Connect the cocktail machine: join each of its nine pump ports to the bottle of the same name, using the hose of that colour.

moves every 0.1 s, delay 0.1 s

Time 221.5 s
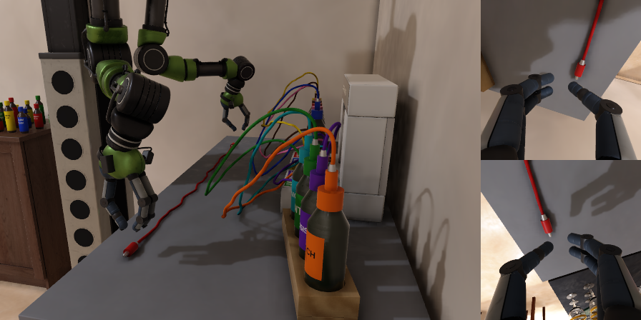C516 R448576412511598483593484468022t500480646i512519647m488520646e419505491 L499574619522597512403520515022t500520645i512481647m488481646e426505573

R492517513504490508500 L483521505498507508500
L489513503
hold
hold
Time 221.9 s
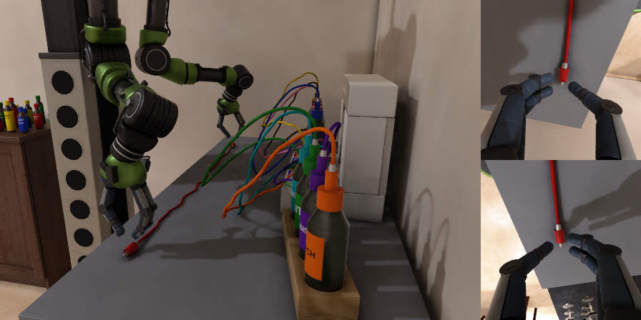C516 R446581415505599488597492476022t500480646i512519647m488520646e418505490 L494580620515599508403513522022t500520645i512481647m488481646e428506573

hold
hold
L500500500
hold
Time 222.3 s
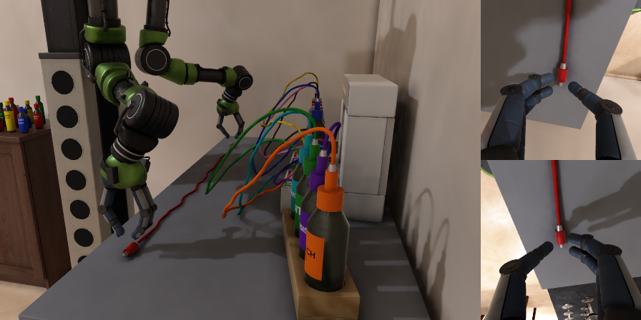C516 R446582416504599488597493477022t500480646i512519647m488520646e418505490 L493581620514599508403512523022t500520645i512481647m488481646e428506573

hold
hold
hold
R500501500
